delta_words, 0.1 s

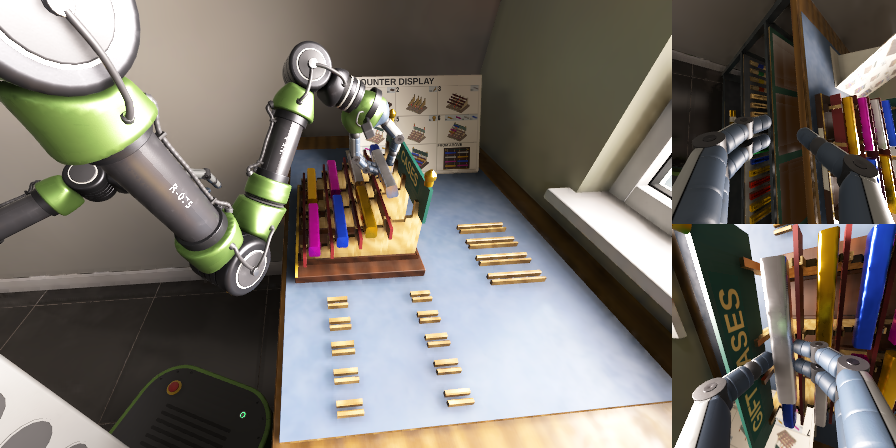R 97 313 583, 36 93 4, -93 36 -9, 19, tips 0 -19 144, 12 17 147, -12 17 146. L -317 428 655, 59 62 52, 76 -65 -7, 28, tips 0 23 146, 12 -22 147, -12 -22 146. Base. Camera 523, 0 64 77, 100 -1 0

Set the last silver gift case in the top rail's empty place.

R right 16 down 15 near 33 cw 1 tipright 1 close 15t500509497i500491497m500492497 L right 0 close 1t500500500i500500500m500500500 B500500500
